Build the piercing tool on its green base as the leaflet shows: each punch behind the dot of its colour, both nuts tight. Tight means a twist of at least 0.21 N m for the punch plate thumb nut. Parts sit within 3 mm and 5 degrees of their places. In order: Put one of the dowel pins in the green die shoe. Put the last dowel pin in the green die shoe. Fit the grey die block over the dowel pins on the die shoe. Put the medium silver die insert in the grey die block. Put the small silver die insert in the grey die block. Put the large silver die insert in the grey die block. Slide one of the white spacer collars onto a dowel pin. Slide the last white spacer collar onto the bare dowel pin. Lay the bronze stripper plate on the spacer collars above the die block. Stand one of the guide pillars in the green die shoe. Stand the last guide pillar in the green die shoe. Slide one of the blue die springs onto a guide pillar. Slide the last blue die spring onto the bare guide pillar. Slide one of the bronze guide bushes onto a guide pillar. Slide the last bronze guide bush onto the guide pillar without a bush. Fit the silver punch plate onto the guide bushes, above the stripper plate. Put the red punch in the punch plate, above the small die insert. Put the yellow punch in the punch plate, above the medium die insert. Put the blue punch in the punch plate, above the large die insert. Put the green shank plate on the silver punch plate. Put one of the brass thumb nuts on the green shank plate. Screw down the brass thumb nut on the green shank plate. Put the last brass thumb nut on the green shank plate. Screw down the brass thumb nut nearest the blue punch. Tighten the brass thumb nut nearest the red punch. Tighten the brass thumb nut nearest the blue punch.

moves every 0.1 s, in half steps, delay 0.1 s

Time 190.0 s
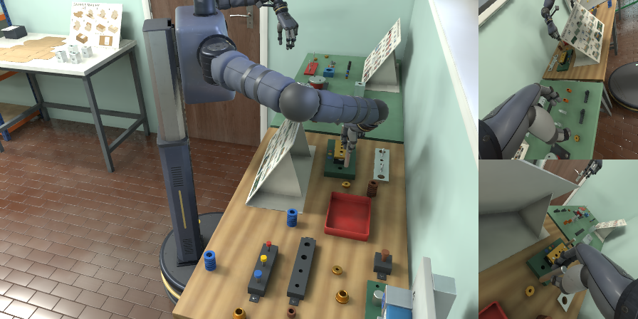C535 R586682528500600504487496599007t515536624i524559625m506557625r490543556l478542551e531605459 L547646691500600500455500589057t515489624i524418625m506417626r490460566l479460559e461604719

R498538566502478499500
R497542537500488500500
R497536511
R497520499
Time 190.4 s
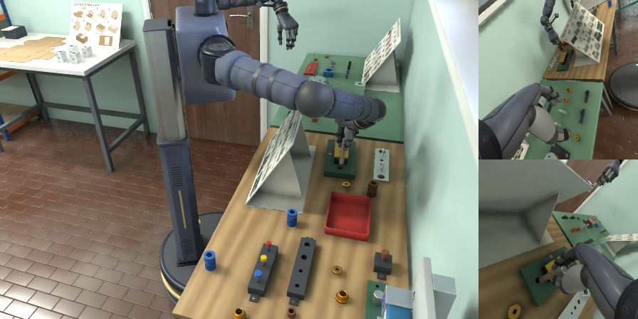C535 R586690539499600504473496596007t515536624i524559625m506557625r490543556l478542551e542608468 L547646691500600500455500589057t515489624i524418625m506417626r490460566l479460559e461604719

R499506498
hold
hold
hold
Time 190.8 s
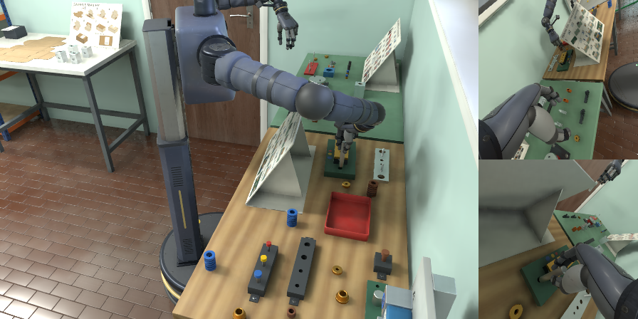C535 R586691539499600504473496596007t515536624i524559625m506557625r490543556l478542551e542610469 L547646691500600500455500589057t515489624i524418625m506417626r490460566l479460559e461604719

hold
Rt499516494
hold
R498500501
R498504501
